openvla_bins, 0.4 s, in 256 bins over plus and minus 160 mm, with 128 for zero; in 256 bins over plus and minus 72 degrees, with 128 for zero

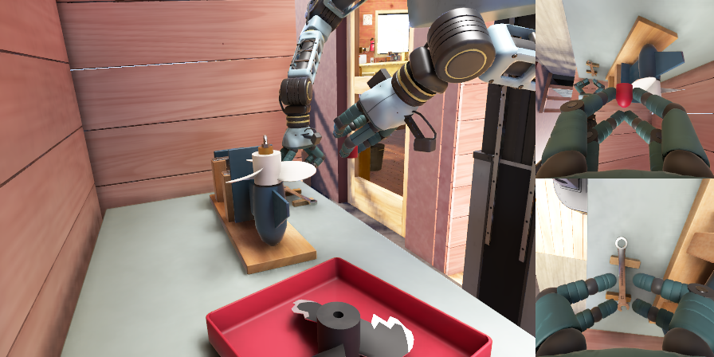R 87 -6 973, 7 96 29, -88 19 -44, 17, tips 19 -17 109, 19 16 109, -19 17 109, -19 -17 109. L 135 -65 622, -46 45 76, -77 23 -60, 16, tips 18 16 131, 19 -17 131, -19 -6 130, -19 5 130. Base. Camera 355, -7 -96 -29

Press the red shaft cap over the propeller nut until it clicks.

128 128 128 128 128 128 38 128 128 128 128 128 128 128 128 128 128 128 128 72 98 141 130 138 131 3 128 130 129 128 125 129 128 125 130 128 131 130 128 128 128
